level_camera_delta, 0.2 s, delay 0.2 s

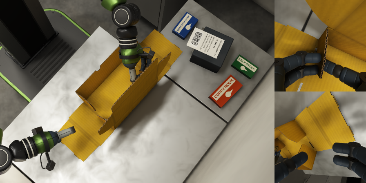R -225 1151 157, 40 85 34, -83 49 -26, 39, tips 0 -29 129, 12 28 131, -12 28 131. L 34 1211 375, 41 85 -34, -40 -17 -90, 0, tips 0 8 129, 12 -7 129, -12 -9 130. Base. Camera 2030, 1 97 25, 100 -1 0

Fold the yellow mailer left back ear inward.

R527530514581571533501t500500500i500500500m500500500 L500502500500500500500t500489492i500506497m500508496 B500500500
